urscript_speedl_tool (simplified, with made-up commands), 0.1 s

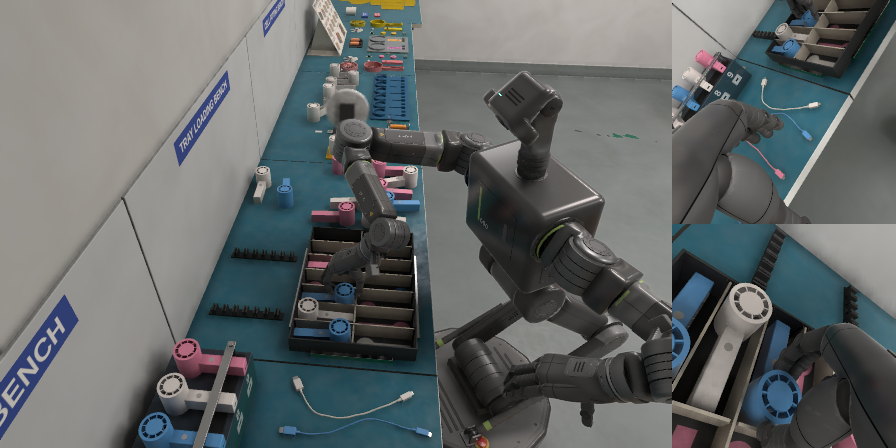R 21 891 811, 2 100 -1, -97 3 25, 48, tips 16 14 124, 25 77 126, 6 77 125, -10 42 56, -22 41 52. L 347 706 404, 0 100 0, 82 0 -57, 96, tips 15 12 123, 21 -106 124, 4 -106 125, -13 -107 122, -28 -104 102. Base. Camera 1736, 0 64 77, 100 0 0

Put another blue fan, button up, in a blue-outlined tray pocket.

right: speedl(in_tool([-0.019, 0.012, -0.133, 0.00, -0.01, -0.09]), a=5)
right: rq_move(99)
right: set_thumb([0.000, -0.052, 0.000])
right: set_index([0.000, 0.058, 0.000])
right: set_middle([0.000, 0.059, 0.000])
right: set_ring([-0.002, 0.001, 0.028])
right: set_little([-0.007, -0.005, 0.016])
left: speedl(in_tool([0.000, 0.000, 0.000, 0.00, 0.00, 0.00]), a=5)
left: rq_move(0)
left: set_thumb([0.000, 0.000, 0.000])
left: set_index([0.000, 0.000, 0.000])
left: set_middle([0.000, 0.000, 0.000])
left: set_ring([0.000, 0.000, 0.000])
left: set_little([0.000, 0.000, 0.000])
set_base([0.000, 0.000, 0.00])
